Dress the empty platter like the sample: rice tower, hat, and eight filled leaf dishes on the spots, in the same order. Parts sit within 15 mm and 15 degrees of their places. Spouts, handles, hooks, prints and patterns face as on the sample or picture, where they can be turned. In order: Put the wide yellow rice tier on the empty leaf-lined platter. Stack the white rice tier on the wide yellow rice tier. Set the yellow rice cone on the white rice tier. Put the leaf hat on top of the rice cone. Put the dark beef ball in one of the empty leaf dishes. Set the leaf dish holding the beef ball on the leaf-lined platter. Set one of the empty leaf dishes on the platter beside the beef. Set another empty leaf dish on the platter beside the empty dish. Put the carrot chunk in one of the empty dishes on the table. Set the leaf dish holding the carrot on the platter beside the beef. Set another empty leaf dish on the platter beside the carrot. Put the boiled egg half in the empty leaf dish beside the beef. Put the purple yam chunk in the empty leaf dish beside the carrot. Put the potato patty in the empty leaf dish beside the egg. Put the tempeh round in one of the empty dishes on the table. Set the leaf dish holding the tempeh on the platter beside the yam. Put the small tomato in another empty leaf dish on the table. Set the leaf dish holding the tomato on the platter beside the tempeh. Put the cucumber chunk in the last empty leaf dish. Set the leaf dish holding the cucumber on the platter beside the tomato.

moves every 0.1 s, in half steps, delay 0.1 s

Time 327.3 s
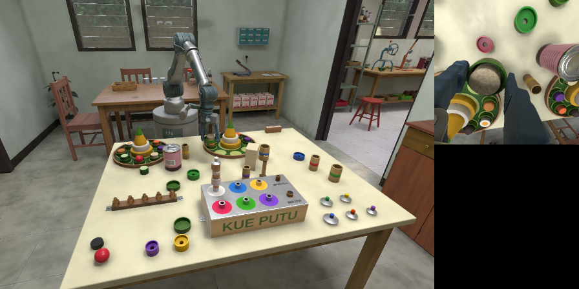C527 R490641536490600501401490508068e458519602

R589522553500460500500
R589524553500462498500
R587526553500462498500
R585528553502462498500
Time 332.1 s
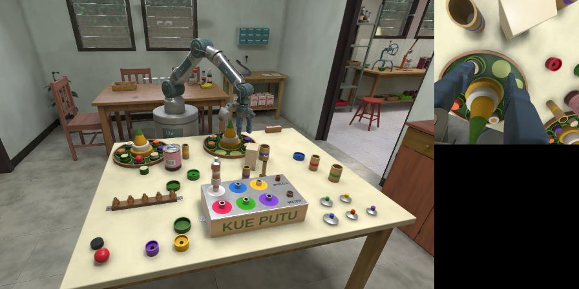C527 R536640553493600496414492450059e479525610

hold
hold
hold
B500498500
B501493500
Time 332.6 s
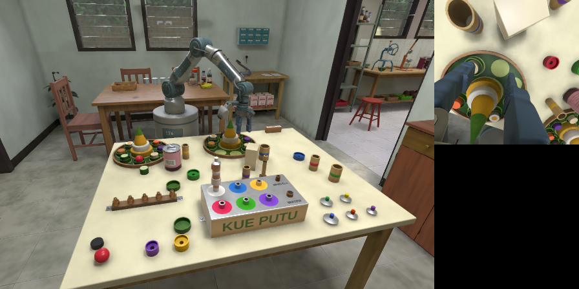C527 R535638552493600496413492452059e478525610

B503485500
B504476500
B505468500
B506460500
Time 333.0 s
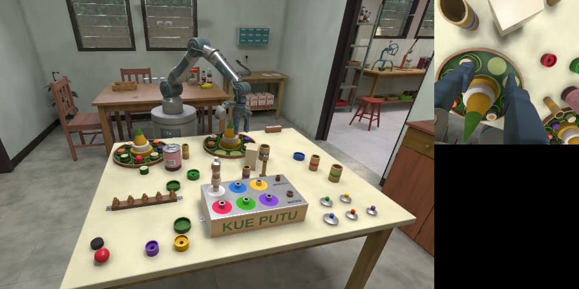C527 R528638551493600496413492452059e469525609

B507453500
B508447499
B509442499
B510437500
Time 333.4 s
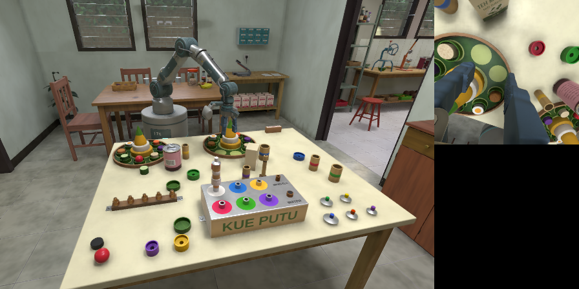C527 R511638549493600496413492452059e454525608

B511433500
B511430500
B512427499
B512426499
